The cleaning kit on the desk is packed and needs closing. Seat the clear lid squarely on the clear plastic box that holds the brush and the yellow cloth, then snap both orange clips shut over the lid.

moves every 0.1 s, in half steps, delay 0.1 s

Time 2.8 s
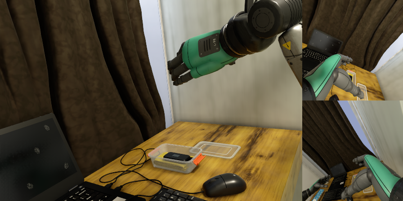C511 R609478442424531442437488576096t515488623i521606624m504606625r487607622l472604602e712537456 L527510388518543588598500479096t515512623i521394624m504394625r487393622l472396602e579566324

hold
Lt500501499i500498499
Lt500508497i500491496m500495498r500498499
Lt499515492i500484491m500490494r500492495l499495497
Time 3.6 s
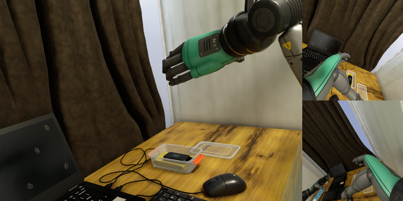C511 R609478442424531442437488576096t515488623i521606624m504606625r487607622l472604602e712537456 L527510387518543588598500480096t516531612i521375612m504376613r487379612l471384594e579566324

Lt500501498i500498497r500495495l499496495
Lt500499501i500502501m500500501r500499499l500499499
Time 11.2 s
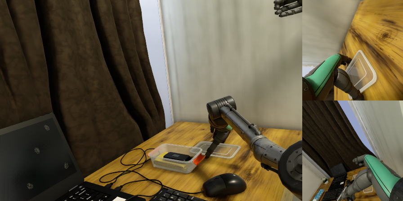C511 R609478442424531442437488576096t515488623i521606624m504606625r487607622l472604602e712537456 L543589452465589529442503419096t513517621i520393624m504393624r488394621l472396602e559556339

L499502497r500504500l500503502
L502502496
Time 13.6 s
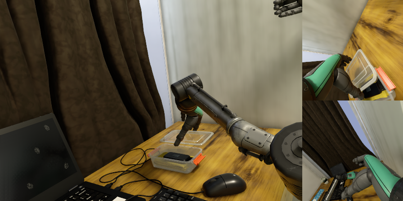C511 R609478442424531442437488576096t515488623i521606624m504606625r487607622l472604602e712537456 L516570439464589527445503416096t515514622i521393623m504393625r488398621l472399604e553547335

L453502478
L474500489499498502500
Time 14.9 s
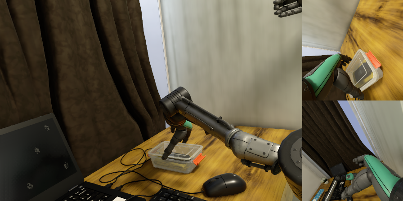C511 R609478442424531442437488576096t515488623i521606624m504606625r487607622l472604602e712537456 L508577434461588527446501416096t515514622i521393623m504393625r488398621l472399604e554548332

L497506503
hold
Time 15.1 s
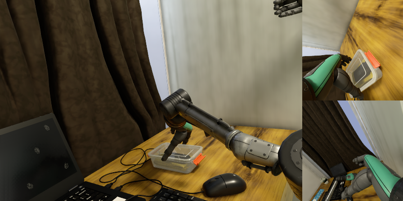C511 R609478442424531442437488576096t515488623i521606624m504606625r487607622l472604602e712537456 L508578434461588527446501416096t514514622i521393623m504393625r488398621l472399604e554548333

hold
hold
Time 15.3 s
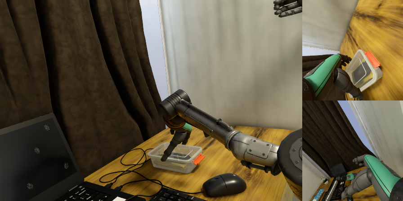C511 R609478442424531442437488576096t515488623i521606624m504606625r487607622l472604602e712537456 L508578434461588527446501416096t513514622i521393623m504393625r488398621l472399604e554548333

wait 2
Lt501498501i500502501
L500500500t501500500i501500500
Lt500501499i500499499m500499499r500499500l500499500
Lt500502499i500498499m500498499r500498500l500498499
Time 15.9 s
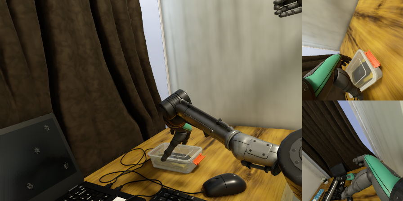C511 R609478442424531442437488576096t515488623i521606624m504606625r487607622l472604602e712537456 L508578434461588527446501416096t513515622i521392623m504393625r488398621l472399604e554548333

Lt500502499i500496498m500497499r500497500
Lt500502499i500493497m500496498r500496500l500497498
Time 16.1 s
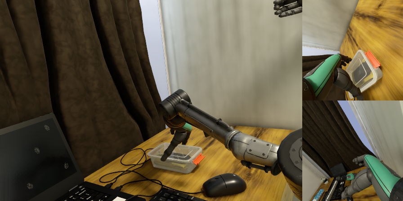C511 R609478442424531442437488576096t515488623i521606624m504606625r487607622l472604602e712537456 L508578434461588527446501416096t513517621i521393623m504392624r488397621l472399604e554548333

Lt500504498i500496497l500497498
Lt500502498i500495496r500497500
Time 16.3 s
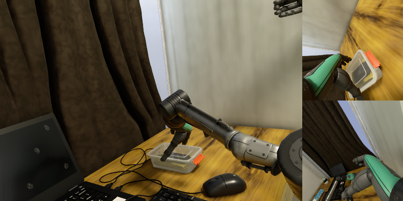C511 R609478442424531442437488576096t515488623i521606624m504606625r487607622l472604602e712537456 L508578434461588527446501416096t513518620i521391623m504390623r488395621l472398603e554548333

Lt501500499i500498498r500494497l500494496
Lm500499500r500493497
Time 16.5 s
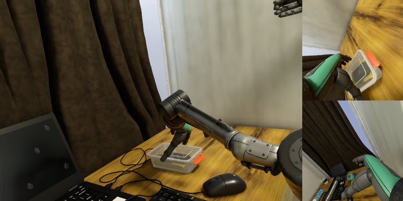C511 R609478442424531442437488576096t515488623i521606624m504606625r487607622l472604602e712537456 L508578434461588527446501416096t513520619i521388621m504388622r487392621l473398603e554548333

Lt502499501r500495498
Lr500498499
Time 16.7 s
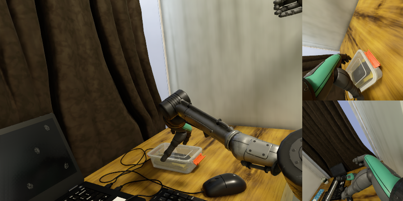C511 R609478442424531442437488576096t515488623i521606624m504606625r487607622l472604602e712537456 L508578434461588527446501416096t514519620i521388620m504388622r487387619l473396602e554548333

Lt501500499
hold
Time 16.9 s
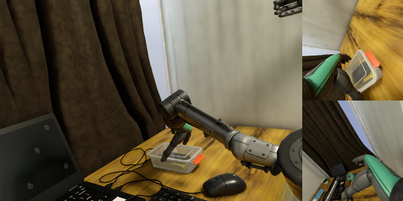C511 R609478442424531442437488576096t515488623i521606624m504606625r487607622l472604602e712537456 L508578434461588527446501416096t515519620i521388620m504387622r487387618l473396602e554548333

L500498500
L500496500
L500490500
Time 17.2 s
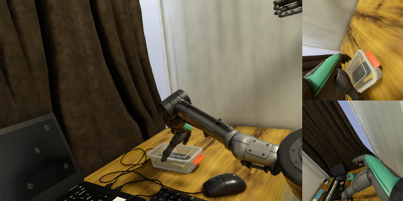C511 R609478442424531442437488576096t515488623i521606624m504606625r487607622l472604602e712537456 L508578434461588527446501416096t516518619i521388620m504387622r487387618l473395602e554548333

L500484500
L503472497501498498500
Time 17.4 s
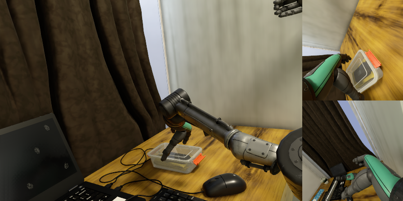C511 R609478442424531442437488576096t515488623i521606624m504606625r487607622l472604602e712537456 L508577434461588527446501416096t516518619i521388620m504387622r487387618l473395602e554548333

L509454493503494499500
L522450483506488496500
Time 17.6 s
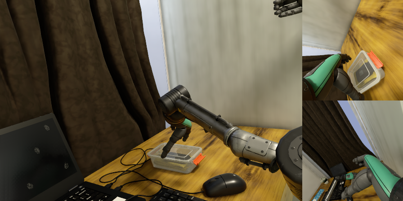C511 R609478442424531442437488576096t515488623i521606624m504606625r487607622l472604602e712537456 L508575434461588527446502416096t516518619i521388620m504387622r487387618l473395602e554547333

L543460470509478493500
L555478462513470490500
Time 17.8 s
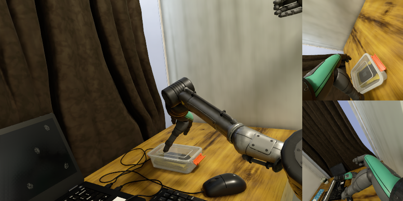C511 R609478442424531442437488576096t515488623i521606624m504606625r487607622l472604602e712537456 L511569432461588527451505413096t516518619i521388620m504387622r487387618l473395602e554547331

L555490462515466489500
L540498473519456486500
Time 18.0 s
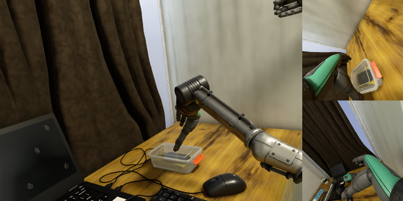C511 R609478442424531442437488576096t515488623i521606624m504606625r487607622l472604602e712537456 L517567428461588527461511409096t516518619i521388620m504387622r487387618l473395602e559551326

L519500486525444482500
L504500495531428478500e583566509
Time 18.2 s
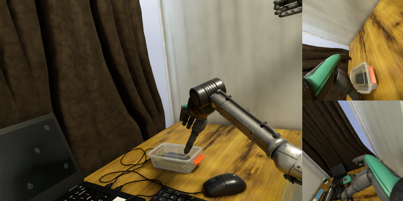C511 R609478442424531442437488576096t515488623i521606624m504606625r487607622l472604602e712537456 L520567426461588527477519405096t516518619i521388620m504387622r487386618l473395602e566555322

L500500500537418474500
L502500501540410471500
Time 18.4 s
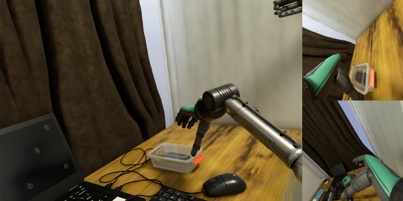C511 R609478442424531442437488576096t515488623i521606624m504606625r487607622l472604602e712537456 L520567426461588527504531405096t516518619i521388620m504387622r487386618l473395602e574561322

L502500501540408471500
L504500502537416474500e589546568
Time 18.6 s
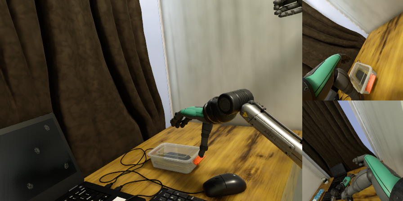C511 R609478442424531442437488576096t515488623i521606624m504606625r487607622l472604602e712537456 L520567426461588527536542417096t516518619i521388620m504387622r487386618l473395602e585570327

L503498503530430480500e545520538
L499500502521452487500e510504513
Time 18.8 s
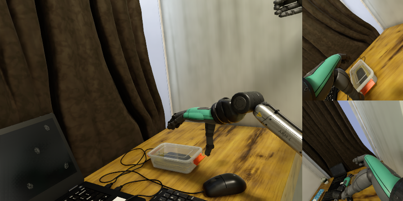C511 R609478442424531442437488576096t515488623i521606624m504606625r487607622l472604602e712537456 L521567426461588527561547436096t516518619i521388620m504387622r487386618l473395602e596575335

L498506499509476493500e496498498
L500508500
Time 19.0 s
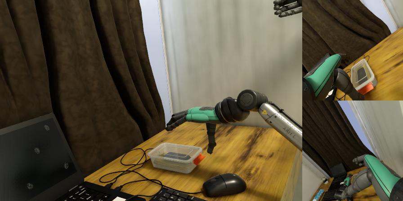C511 R609478442424531442437488576096t515488623i521606624m504606625r487607622l472604602e712537456 L520567426461588527572548450096t516518619i521388620m504387622r487386618l473395602e597576336

L502508501
hold
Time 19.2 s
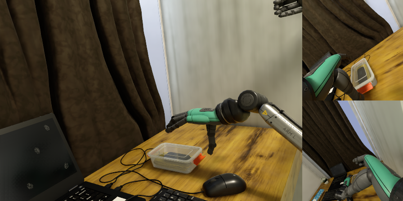C511 R609478442424531442437488576096t515488623i521606624m504606625r487607622l472604602e712537456 L520568426461588527573547450096t516518619i521388620m504387622r487386618l473395601e597575336

L500502500
hold
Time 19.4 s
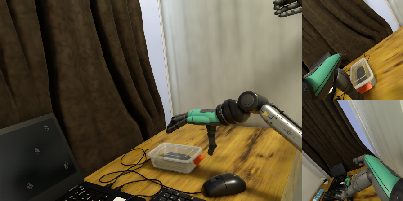C511 R609478442424531442437488576096t515488623i521606624m504606625r487607622l472604602e712537456 L521569426461588527573547450096t516518619i521388620m504387622r487386618l473395601e597575335

hold
L500504500499500497500t500499501i500503502m500503502r500503502l499503502
L501510503497500497500t500494504i500508504m500509503r500509504l499505503
L501518503496500494500t500490505i500512505m500513503r500513503
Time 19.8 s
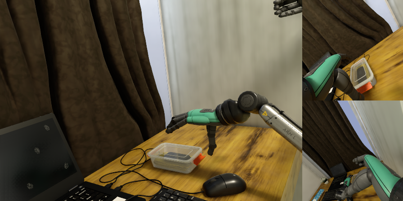C511 R609478442424531442437488576096t515488623i521606624m504606625r487607622l472604602e712537456 L521569426461588526573547450096t515518619i521388621m504388623r487387618l473395602e597575336

L503522503495500491500t500489504i500512503m500512501r500512502l500503502
L503524503495500491500t500497501i500499500m500498500r500503500l500501500
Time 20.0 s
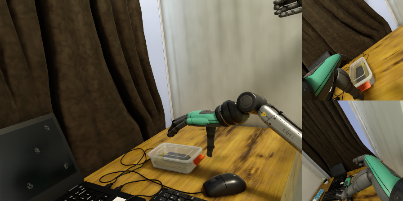C511 R609478442424531442437488576096t515488623i521606624m504606625r487607622l472604602e712537456 L521571426463589525574545449096t515513623i521395624m504396625r487395621l472399604e597576336

L502524505495500491500t500493502i500500501m500498501r500502500l500502501
L500524504494500493500t499500500i500503500m500503500r500502500
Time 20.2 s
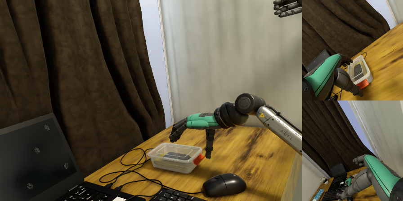C511 R609478442424531442437488576096t515488623i521606624m504606625r487607622l472604602e712537456 L521573426466591524575541448093t516508624i521399625m504400625r487400622l472401605e596576337

L500520504496500494500t500496500m500505500r500502500e492498499
L498518504m500504500e493498497
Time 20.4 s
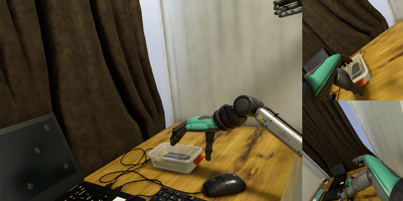C511 R609478442424531442437488576096t515488623i521606624m504606625r487607622l472604602e712537456 L521576427468592522576539448091t515506625i521400626m504399626r488401622l473403606e596576337

L497514503t500496500i500501500m500499500e497500497
L497512503t499500500m500501500e503502499
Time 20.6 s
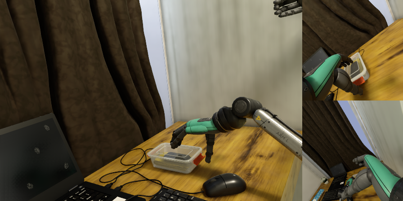C511 R609478442424531442437488576096t515488623i521606624m504606625r487607622l472604602e712537456 L521577427470593521577537447087t515505625i521403625m504402625r488402622l473403606e595575337

L497510501e503500499
L498508499t500501500m500501500e503500499
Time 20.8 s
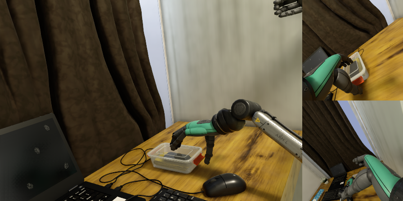C511 R609478442424531442437488576096t515488623i521606624m504606625r487607622l472604602e712537456 L521579428470593521577537448085t515503625i521403625m504402626r488402622l473403606e595576337

L498508499i500499500e503500497
L500508500e503500497
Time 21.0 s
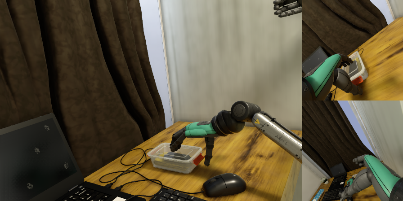C511 R609478442424531442437488576096t515488623i521606624m504606625r487607622l472604602e712537456 L521580428470593521577537447086t515504625i521403626m504403625r488402622l473403606e596576337

L502508501e505500498
L500512500e505502498
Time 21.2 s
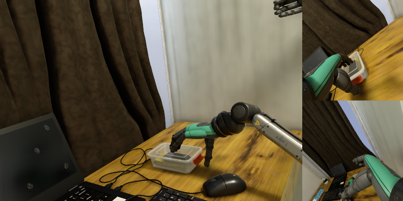C511 R609478442424531442437488576096t515488623i521606624m504606625r487607622l472604602e712537456 L520581428469593521577537448086t515504625i521402626m504402625r488402622l473403606e596575337

L500518500
L500520500i501501500
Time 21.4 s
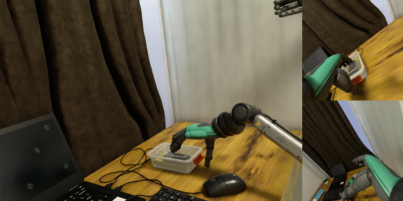C511 R609478442424531442437488576096t515488623i521606624m504606625r487607622l472604602e712537456 L521581428469593521576538448087t515504625i521402625m504401625r488402622l473403606e596575336

L500522500m500503501
Li501503500m500505501
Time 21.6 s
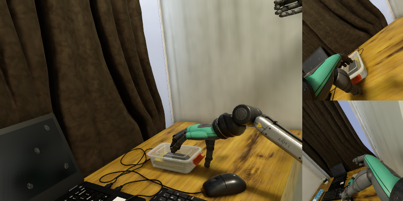C511 R610478442424531442437488576096t515488623i521606624m504606625r487607622l472604602e712537456 L521581428468592522576539448088t515504625i521401625m504400625r488402622l473403606e597576336

L498520499
Li500504501m500507502
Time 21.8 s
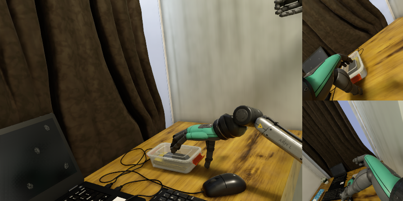C511 R610478442424531442437488576096t515488623i521606624m504606625r487607622l472604602e712537456 L521582428467592523576540448089t515504625i521400625m504399624r488402622l473403606e597576336

Li500505501m500508502
hold
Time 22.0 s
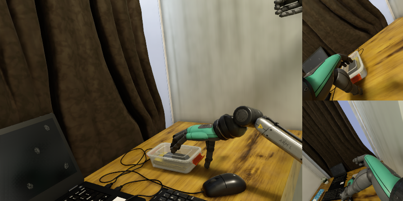C511 R610478442424531442437488576096t515488623i521606624m504606625r487607622l472604602e712537456 L521582428467592523575540448089t515504625i521400625m504399624r488402622l473403606e598576336

L497518501t500496500i500509501m500509501r500505500l500505502
Lt500490500i500514501m500513501r500511500l500511503
L497516503t500490500i500514501m500514501r500512500l500511502
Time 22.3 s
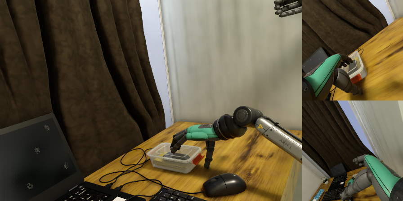C511 R610478442424531442437488576096t515488623i521606624m504606625r487607622l472604602e712537456 L521582428467591523575540448088t515504625i521401625m504399625r488402622l473403606e598576336

L497518501495500491500t500491500i500514501m500514501r500505500l500504500
L497520501493500491500t500498500m500513501r500505500
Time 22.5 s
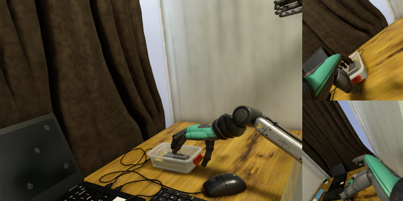C511 R610478442424531442437488576096t515488623i521606624m504606625r487607622l472604602e712537456 L520581428467591523575541448078t515497625i521405625m504402624r488409622l473413610e597576336

L496520500t500503500i500506500m500513501r500505500l499499500
L495520502494500489500m500513501r500505500
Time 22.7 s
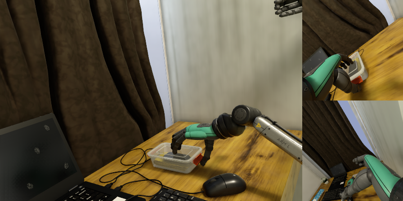C511 R610478442424531442437488576096t515488623i521606624m504606625r487607622l472604602e712537456 L520581428467592523575540448074t515495625i521408625m504404624r487412622l473415609e597576337

L495520502492500488500i500506500l500501500
L497518503489500485500t500501500i500506501
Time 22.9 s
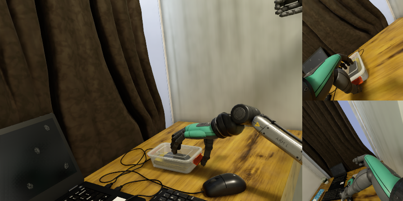C511 R610478442424531442437488576096t515488623i521606624m504606625r487607622l472604602e712537456 L519581429467592522576539448075t515498625i521409625m504406625r487414622l472415609e596576337

L497516501485500479500i500507501m500507501
L497514501483500473500t499500500i500506500m500506501
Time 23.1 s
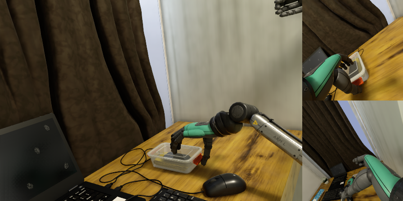C511 R610478442424531442437488576096t515488623i521606624m504606625r487607622l472604602e712537456 L519580429468592521576538447076t515500625i521410625m504407624r487415622l472415609e594575338

L495512502482500471500t500499500i500505500
L495512502482500471500t500499500
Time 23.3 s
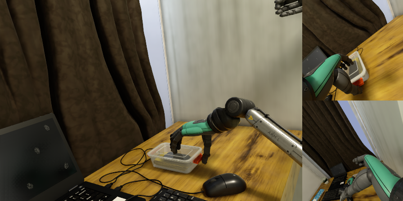C511 R610478442424531442437488576096t515488623i521606624m504606625r487607622l472604602e712537456 L519579429475595517578530446078t515502624i521410625m504407625r488417622l473415609e591575341

L495514502481500473500i500506500
L497516503485500479500
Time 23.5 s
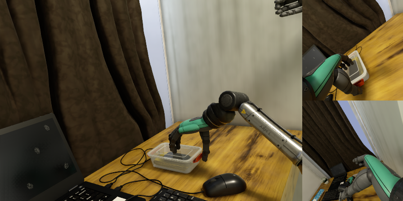C511 R610478442424531442437488576096t515488623i521606624m504606625r487607622l472604602e712537456 L519578429480597514580524445078t515502624i521411625m504408624r488417622l473415609e587574344

Li500506500m500506501
hold
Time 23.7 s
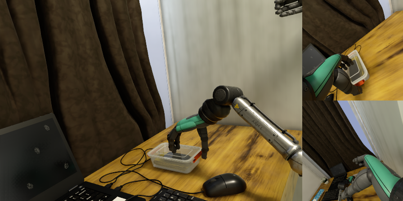C511 R610478442424531442437488576096t515488623i521606624m504606625r487607622l472604602e712537456 L519577429487599509581516444075t515501624i521412625m504409624r488417622l473415609e584573347

L501524498
hold
